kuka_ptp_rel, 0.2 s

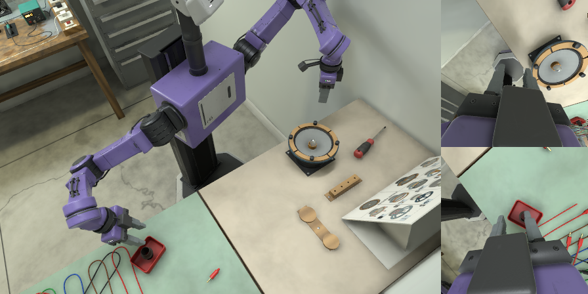R joints 121 127 94 115 -18 -140 3, 267 -529 123, 29 31 -90, 73 -68 0, 42. L joints 159 49 41 111 -17 -105 103, 428 239 180, 0 0 -100, 46 -89 0, 42. Torso joints 609. Base. Camera 743 -567 1000, -45 39 -80, 75 65 -10

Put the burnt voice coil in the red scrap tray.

R: PTP_REL {A1 -1.51, A2 2.67, A3 2.48, A4 4.60, A5 2.17, A6 0.50, A7 1.91}
L: PTP_REL {A1 -0.19, A2 -0.21, A3 0.06, A4 -0.18, A5 0.02, A6 0.07, A7 -0.06}
